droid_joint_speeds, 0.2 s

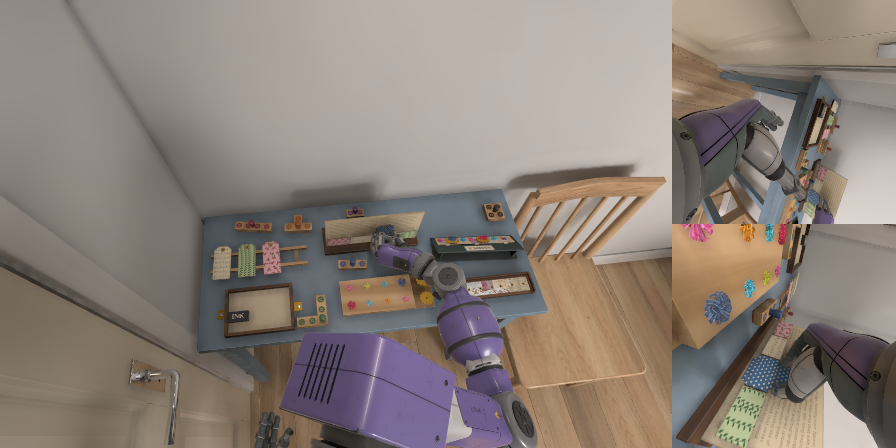R joints -28 1 66 105 116 -36 -154, 100 -604 78, 37 -84 -38, 92 40 1, 17, tips 15 24 124, 16 68 125, 6 45 62, -10 43 55. L joints 12 35 -61 122 11 -18 137, 211 -111 64, 1 -99 14, -58 11 81, 96, tips 15 12 123, 21 -106 124, 4 -106 125, -13 -107 122. Torso joints 463. Base. Camera 89 -126 979, 14 -46 -88, -96 -29 0

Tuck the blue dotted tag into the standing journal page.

[0.04, -0.02, 0.00, -0.04, 0.00, -0.03, -0.06, 0.98, 0.000, 0.000, 0.000, 0.000, 0.000, 0.000, 0.000, 0.000, 0.000, 0.000, 0.000, 0.000, 0.00, 0.00, 0.00, 0.00, 0.00, 0.00, 0.00, 0.00, 0.000, 0.000, 0.000, 0.000, 0.000, 0.000, 0.000, 0.000, 0.000, 0.000, 0.000, 0.000, 0.000, 0.000, 0.000, 0.00]
